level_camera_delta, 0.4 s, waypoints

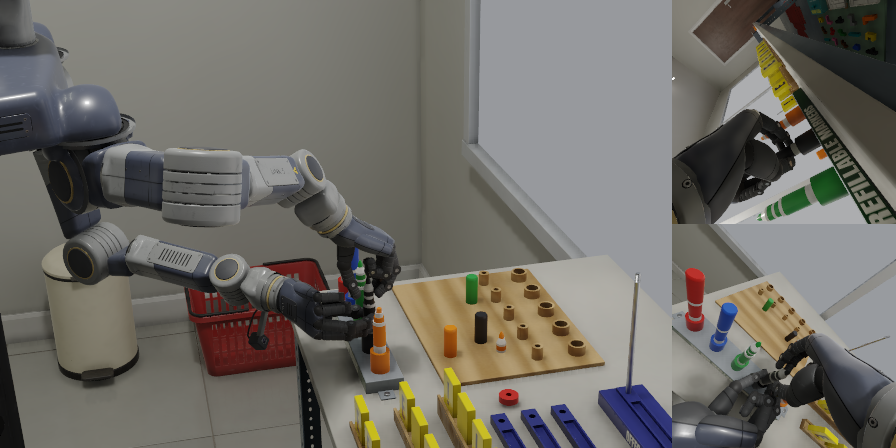R 17 781 1501, -1 100 -1, 92 1 39, 19, tips 15 30 124, 24 64 125, 6 64 125, -10 41 61, -22 40 55. L 16 834 1501, 100 6 8, -8 0 100, 12, tips 15 -32 124, 24 -59 125, 7 -60 126, -10 -43 56, -22 -41 51. Base. Camera 905, -2 41 91, 100 4 0

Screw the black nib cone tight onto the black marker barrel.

R503499499501443499501t500500500i500500500m500500500r500500504l500499503 L500500500500500500488t502481493i498512495m499508497r500500500l500500500 B500500500
